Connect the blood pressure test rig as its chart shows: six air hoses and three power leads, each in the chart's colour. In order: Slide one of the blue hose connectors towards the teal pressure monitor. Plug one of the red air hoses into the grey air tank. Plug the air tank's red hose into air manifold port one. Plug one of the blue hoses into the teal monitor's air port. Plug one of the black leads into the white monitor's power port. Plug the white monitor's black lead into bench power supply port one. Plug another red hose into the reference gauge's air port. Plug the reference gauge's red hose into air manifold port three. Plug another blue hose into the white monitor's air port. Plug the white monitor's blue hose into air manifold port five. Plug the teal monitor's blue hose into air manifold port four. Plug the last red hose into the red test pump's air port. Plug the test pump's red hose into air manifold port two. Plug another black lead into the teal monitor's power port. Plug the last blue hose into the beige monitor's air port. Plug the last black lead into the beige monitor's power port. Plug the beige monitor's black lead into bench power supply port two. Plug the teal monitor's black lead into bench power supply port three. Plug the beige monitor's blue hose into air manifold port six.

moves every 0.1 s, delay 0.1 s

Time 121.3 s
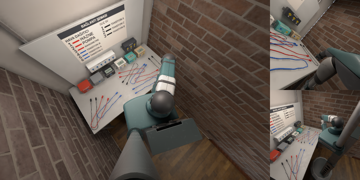C569 R550731344512588546530453583096t515488623i521606624m504606625e558635355 E485569

hold
Rm500498500
Ri498500500m500481499
Ri496500500m500456485
Ri495500500m501444462
Rm502458456
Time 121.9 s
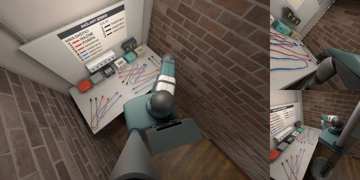C569 R550731344512588546530453583081t515488623i518606624m504562610e558635355 E485569

Ri498500500m502481468
hold
Rm501498493
Rm500500495
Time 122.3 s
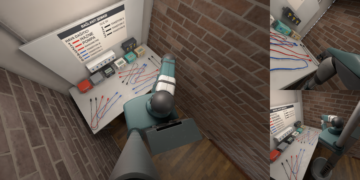C569 R550731344512588546530453583071t515488623i516605624m506543578e558635355 E485569

R502496507
R505491517
R510483529499500501500
R515475540498501502500
